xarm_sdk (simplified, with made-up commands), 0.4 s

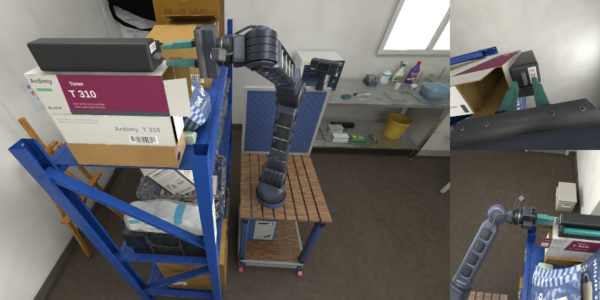R 502 -486 1869, 0 -100 -5, 0 -5 100, 28. Camera 1051 -310 2040, -75 -6 -66, -6 100 -2
arm.set_servo_cartesian([501.7, -486.2, 1868.8, 93.0, 0.2, -0.1])
arm.set_gripper_position(220)

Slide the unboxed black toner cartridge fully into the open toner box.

arm.set_servo_cartesian([501.3, -510.8, 1866.5, 89.9, 0.1, -0.1])
